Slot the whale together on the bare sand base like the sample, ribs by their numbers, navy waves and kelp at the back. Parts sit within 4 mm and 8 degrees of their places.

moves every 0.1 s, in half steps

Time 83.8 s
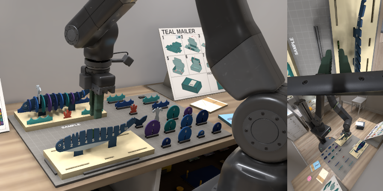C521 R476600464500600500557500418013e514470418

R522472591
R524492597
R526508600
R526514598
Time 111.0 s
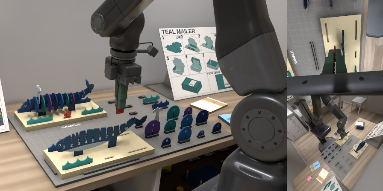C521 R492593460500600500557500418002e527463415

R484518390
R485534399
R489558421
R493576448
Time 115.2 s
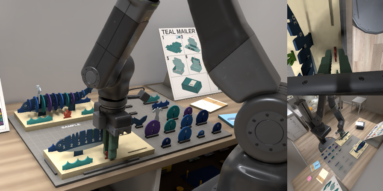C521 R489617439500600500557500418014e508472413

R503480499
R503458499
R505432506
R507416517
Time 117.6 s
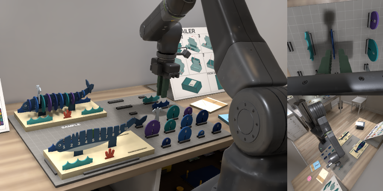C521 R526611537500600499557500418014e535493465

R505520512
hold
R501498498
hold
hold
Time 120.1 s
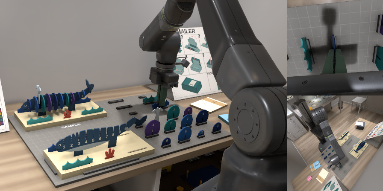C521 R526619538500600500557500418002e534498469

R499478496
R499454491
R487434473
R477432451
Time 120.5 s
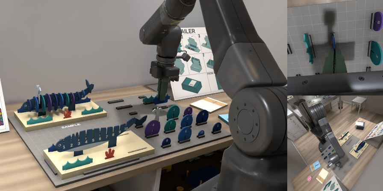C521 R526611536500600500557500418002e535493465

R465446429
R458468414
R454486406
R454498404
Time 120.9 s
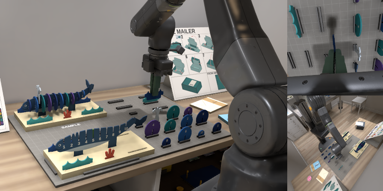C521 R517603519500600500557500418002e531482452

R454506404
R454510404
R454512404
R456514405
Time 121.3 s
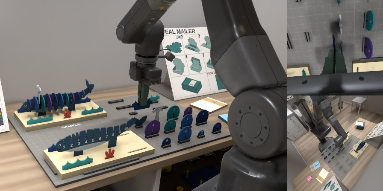C521 R507605499500600500557500418002e526476442

R456516405500500500500
R455514407
R458514412
R463514422
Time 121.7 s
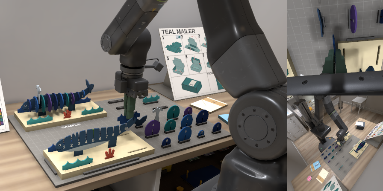C521 R497609479500600500557500418002e519474432

R474518442
R484522464
R494514486
R499504496
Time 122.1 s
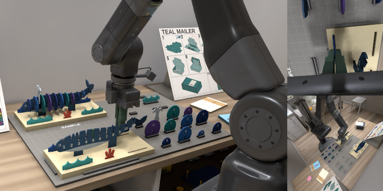C521 R493613471500600500557500418002e515474429

hold
hold
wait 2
R504500501
hold
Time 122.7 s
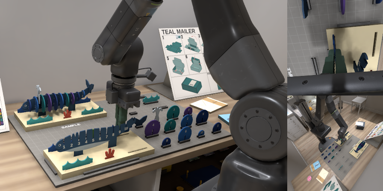C521 R493613471500600500557500418002e515475429

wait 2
R501500498
R501502498
R501506498
R501510498
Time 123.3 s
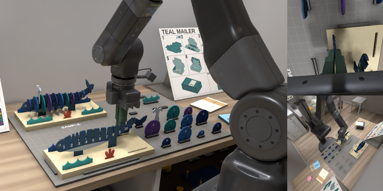C521 R493614471500600500557500418002e515475430

R503510499
R503510499
R503510499
R501512498
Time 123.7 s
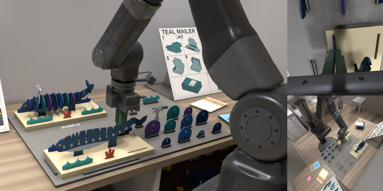C521 R493616471500600500557500418002e513476431

R503512499
R503510499
R503506499
hold
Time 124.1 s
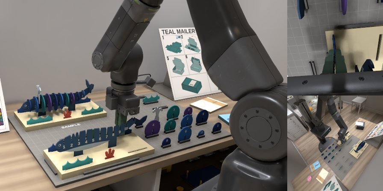C521 R493618471500600500557500418002e512477432

hold
R501498498
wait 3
R503500499500500500512
hold
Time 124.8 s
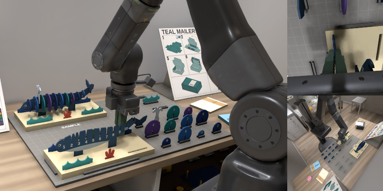C521 R493618471500600500557500418002e512477432

hold
hold
R500496500
R500480500
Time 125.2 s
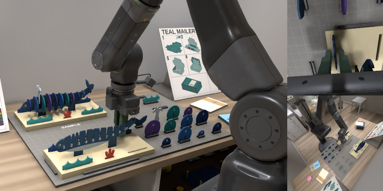C521 R493617471500600500557500418014e512477432

R502458501
R507438513
R511428531
R519444560
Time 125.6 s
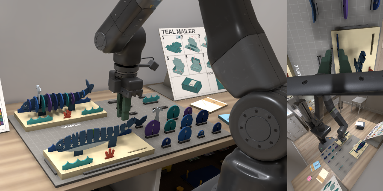C521 R495604476500600500557500418014e520471428

R527470584
R531494597
R532502600
R532506600
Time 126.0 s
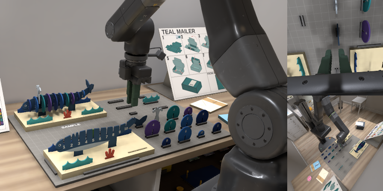C521 R501603497500600499557500418014e524475437

R533508598
R531508597
R531508597
R531508597
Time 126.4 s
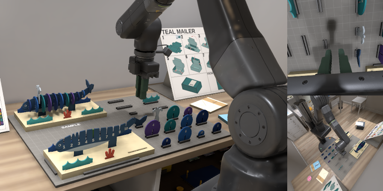C521 R508605518500600499557499418014e526483450

R533508598
R531508597
R531508597
R528510592
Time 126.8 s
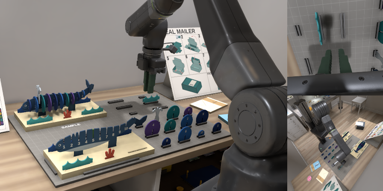C521 R515607539500600499557500418014e529494463

R527514582
R518522556
R510528530
R503520511
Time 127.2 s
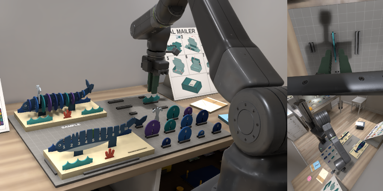C521 R518612550500600499557500418014e531504472

hold
hold
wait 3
R499498496
hold
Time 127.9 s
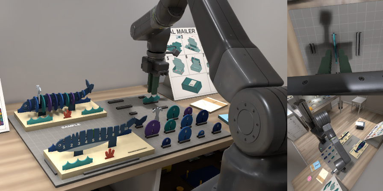C521 R518613550500600500557500418014e531505472

hold
hold
R499510497
R499522497
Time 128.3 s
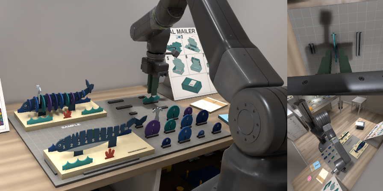C521 R518614550500600500557500418014e530505472

R499526496
R499522496
R501514498
R501506498
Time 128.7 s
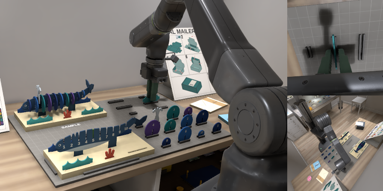C521 R518619550500600500557500418014e530508474

R501500498
hold
R499498497500500500486
hold
hold
R501498498
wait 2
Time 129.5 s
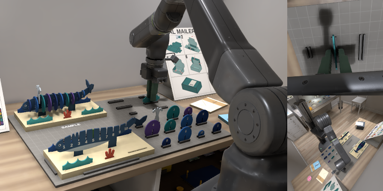C521 R518619550500600500557500418013e530508474

hold
hold
hold
hold
R501474496
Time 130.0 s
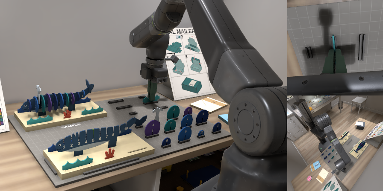C521 R518619550500600500557500418002e530508474

R500448494
R498424479
R495416456
R492422431
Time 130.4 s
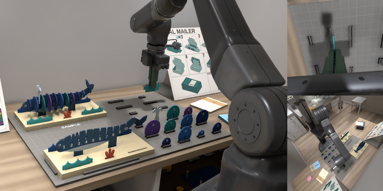C521 R517603544500600500557500418002e531498467

R490440409
R488456398
R489468392
R488476390
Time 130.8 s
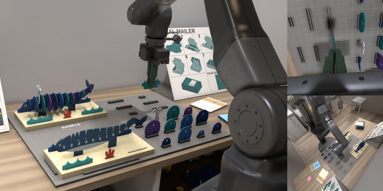C521 R515595522500600500557500418002e532482452

R489482388
R489486388
R489488388
R489490388
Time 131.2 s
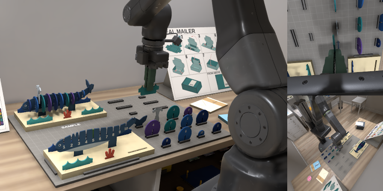C521 R512592499500600500557500418002e533471437

R489490388
R489492388
R489496388
R488502390
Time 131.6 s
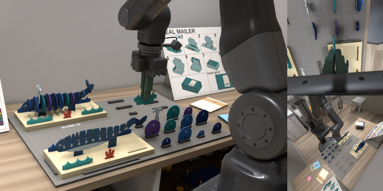C521 R509591475500600500557500418002e534463422

R489512392
R490528396
R491548405
R495568434
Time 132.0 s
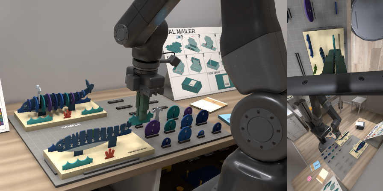C521 R507599454500600500557500418002e532461413

R497580463
R498572487
R499552496
R503526499
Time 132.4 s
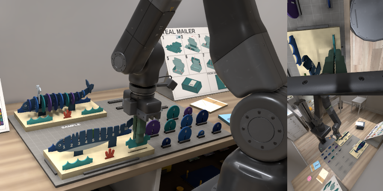C521 R506613451500600500557500418002e521467419

hold
hold
hold
R502500501
hold
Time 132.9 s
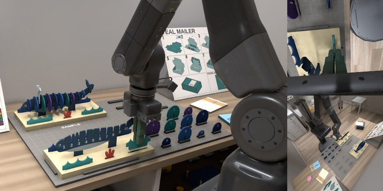C521 R507613451500600500557500418002e520468420

hold
R500502500
R500506500
R502510501
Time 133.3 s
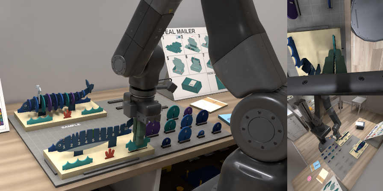C521 R506614452500600500557500418002e519469421

R503512499
R503512499
R501510498
R501510498
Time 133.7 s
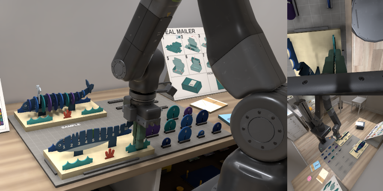C521 R507616452500600500557500418002e517470423

R501512498
R501510498
R501506498
hold
hold
R501500498
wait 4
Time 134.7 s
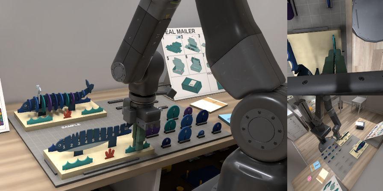C521 R506618452500600500557500418002e516471424

hold
hold
hold
R501500498500500500512
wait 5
R502496501
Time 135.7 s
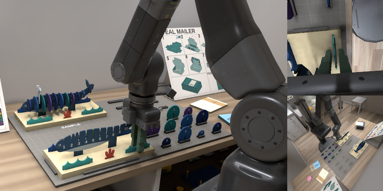C521 R506618451500600500557500418014e516472424

R502478501502492501500
R502456501502484501500
R510436503500474500500
R520426510500466500500
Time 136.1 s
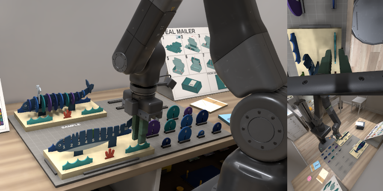C521 R507610452500600500566500425014e523466418

R535432523500462500500
R548444534500462500534
R559460541500462500500
R564470545500462500500
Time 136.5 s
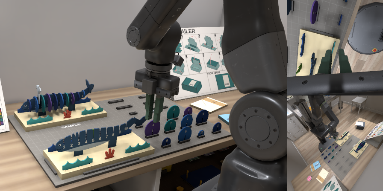C521 R517597459499600500584501446014e537460414

R566478545501460498500
R567484546501460498500
R569490548500460500500
R568494550500462500500
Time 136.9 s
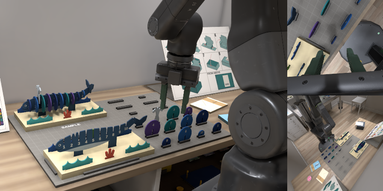C521 R531594469499600500596501472048e544459417

R569498548501462498500
R569498548501460498500
R569502546501460498500
R569506546503460499500
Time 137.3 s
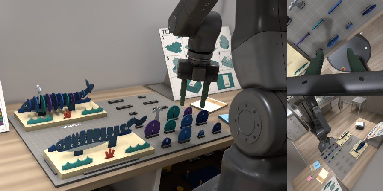C521 R546594479499600500600501501048e549461424

R567510546502462501500
R567512548500462500500
R565520547501460498500
R562530542501460498500
